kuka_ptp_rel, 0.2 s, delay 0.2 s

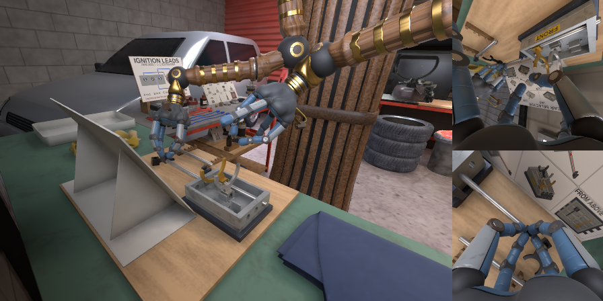R joints 81 -20 -23 100 24 -77 38, 436 -414 75, 49 18 -86, -13 -95 -27, 25, tips 0 -21 178, 16 -1 175, 0 23 178, -9 0 176. L joints 26 55 -139 113 -13 -56 46, 396 -145 192, 43 -56 -71, 16 82 -55, 15, tips 0 17 179, 146 0 158, 0 -18 179, -146 0 158. Torso joints 651. Base. Camera 876 114 395, -77 -48 -42, -54 84 3

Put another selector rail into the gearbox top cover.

R: PTP_REL {A1 -1.32, A2 -2.86, A3 -0.48, A4 1.37, A5 -1.04, A6 1.93, A7 0.75}
R: GRIP(10.3)
L: GRIP(15.1)
